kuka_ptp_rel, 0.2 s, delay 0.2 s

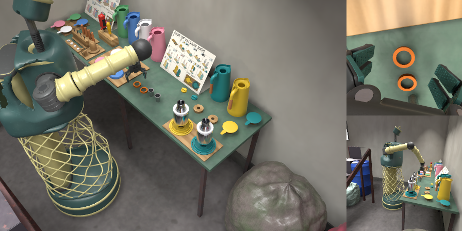R joints 105 -12 55 98 -78 -51 4, 528 295 65, 0 0 -100, 99 11 0, 112. Torso joints 698. Base. Camera 471 -1505 1665, 12 65 -75, 98 -19 -1

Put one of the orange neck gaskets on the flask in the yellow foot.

PTP_REL {A1 -0.04, A2 -0.16, A3 -0.01, A4 -0.16, A5 0.06, A6 -0.02, A7 0.00}
